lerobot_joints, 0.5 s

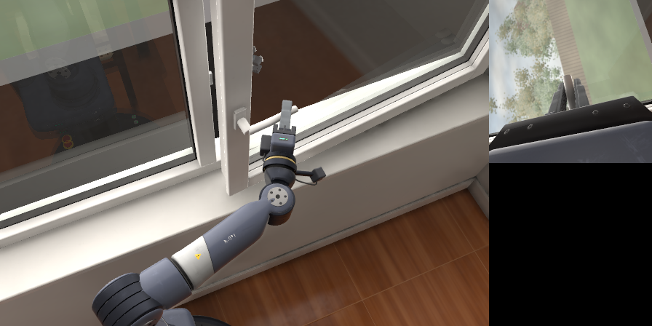R joints 74 7 84 -88 -43 -3, 353 -451 1418, 87 -50 0, 0 0 -100, 17. Torso joints 540. Camera -180 -123 2365, 42 -18 -89, -38 -92 1
{"j1.pos": 73.6, "j2.pos": 7.4, "j3.pos": 84.4, "j4.pos": -88.0, "j5.pos": -43.5, "j6.pos": -3.0, "grip.pos": 15, "t1.pos": 539.8}

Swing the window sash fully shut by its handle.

{"j1.pos": 62.2, "j2.pos": 8.2, "j3.pos": 83.2, "j4.pos": -86.5, "j5.pos": -28.5, "j6.pos": -4.0, "grip.pos": 0, "t1.pos": 540.1}
